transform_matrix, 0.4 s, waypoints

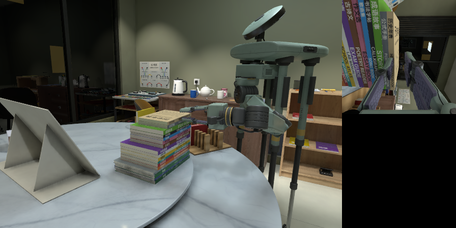R 799 279 210, 53 -84 -8, 4 -7 100, 23. Base. Camera 1203 956 379, -44 -88 -21, -90 45 1
matrix: 0.846 0.045 0.531 0.799 0.533 -0.066 -0.844 0.279 -0.003 0.997 -0.079 0.210; gripper: 0.023
base: 0.000 0.000 0.000

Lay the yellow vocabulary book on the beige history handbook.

matrix: 0.849 0.142 0.509 0.748 0.529 -0.226 -0.818 0.277 -0.001 0.964 -0.267 0.267
